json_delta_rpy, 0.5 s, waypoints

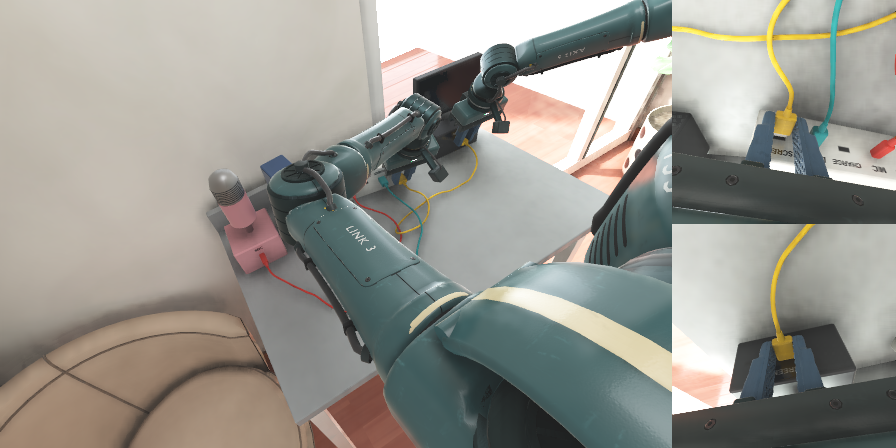R 573 -250 51, 34 -3 -94, 10 100 0, 20. L 562 -51 49, 37 -7 -93, 22 98 1, 20. Base. Camera 74 303 561, 65 -22 -73, -49 -85 -18

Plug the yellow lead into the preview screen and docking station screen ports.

{"right": {"position": {"x": -1.1, "y": 1.0, "z": 0.0}, "rotation": {"roll": 0.1, "pitch": -0.5, "yaw": 0.0}, "grip": 0.00}, "left": {"position": {"x": 12.9, "y": -3.3, "z": -1.6}, "grip": 0.00}, "base": {"forward": 0.1, "left": 0.0, "turn_left": 0.0}}
